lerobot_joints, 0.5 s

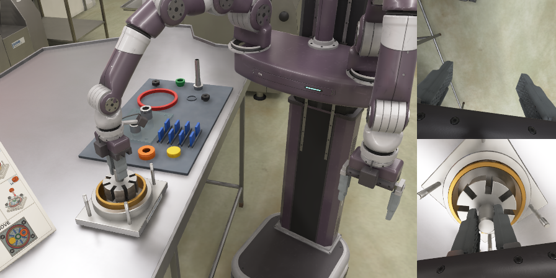R joints 11 62 12 64 0 41 -2, 563 -290 930, 0 0 -100, 16 99 0, 24. L joints 21 26 27 108 0 19 -22, 377 310 993, 0 0 -100, 0 100 0, 94. Torso joints 828. Base. Camera 1107 451 1630, -65 -51 -56, -60 80 -3
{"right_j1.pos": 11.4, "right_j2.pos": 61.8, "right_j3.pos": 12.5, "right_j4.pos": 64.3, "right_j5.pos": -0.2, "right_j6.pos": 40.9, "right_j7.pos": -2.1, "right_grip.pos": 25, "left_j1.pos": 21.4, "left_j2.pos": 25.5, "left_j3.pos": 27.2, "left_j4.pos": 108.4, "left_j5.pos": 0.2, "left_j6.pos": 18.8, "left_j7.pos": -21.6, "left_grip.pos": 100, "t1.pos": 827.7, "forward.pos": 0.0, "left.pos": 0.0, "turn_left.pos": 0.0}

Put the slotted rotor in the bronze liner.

{"right_j1.pos": 11.3, "right_j2.pos": 62.7, "right_j3.pos": 12.7, "right_j4.pos": 63.8, "right_j5.pos": -0.3, "right_j6.pos": 40.3, "right_j7.pos": -2.0, "right_grip.pos": 0, "left_j1.pos": 21.6, "left_j2.pos": 25.5, "left_j3.pos": 27.3, "left_j4.pos": 108.5, "left_j5.pos": 0.3, "left_j6.pos": 18.6, "left_j7.pos": -21.9, "left_grip.pos": 100, "t1.pos": 828.3, "forward.pos": -0.1, "left.pos": 0.0, "turn_left.pos": 0.0}
